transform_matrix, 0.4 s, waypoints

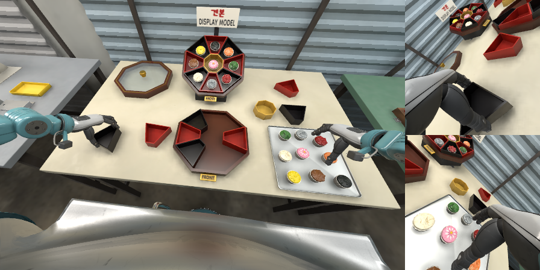R 408 -391 84, 0 1 -100, 100 5 0, 96, tips 15 -11 123, 21 105 124, 4 105 125. L 397 435 38, 0 0 -100, -94 34 0, 87, tips 15 3 125, 21 -99 126, 4 -99 125. Base. Head 6 57. Camera 128 8 528, 54 6 -84, 11 -99 0
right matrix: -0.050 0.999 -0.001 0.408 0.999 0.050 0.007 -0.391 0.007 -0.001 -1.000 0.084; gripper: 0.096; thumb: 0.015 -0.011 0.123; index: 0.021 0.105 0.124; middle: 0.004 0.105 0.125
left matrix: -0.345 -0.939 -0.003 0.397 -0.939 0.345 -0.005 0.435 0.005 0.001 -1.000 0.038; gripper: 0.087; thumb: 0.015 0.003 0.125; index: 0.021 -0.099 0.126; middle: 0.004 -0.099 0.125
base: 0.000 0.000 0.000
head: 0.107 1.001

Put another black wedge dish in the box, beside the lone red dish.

right matrix: -0.050 0.999 0.000 0.408 0.999 0.050 0.007 -0.391 0.007 0.000 -1.000 0.084; thumb: 0.015 -0.012 0.123
left matrix: -0.294 -0.956 -0.001 0.400 -0.956 0.294 -0.005 0.411 0.005 -0.001 -1.000 0.090; gripper: 0.072; thumb: 0.017 -0.029 0.125; index: 0.020 -0.077 0.128; middle: 0.004 -0.087 0.125
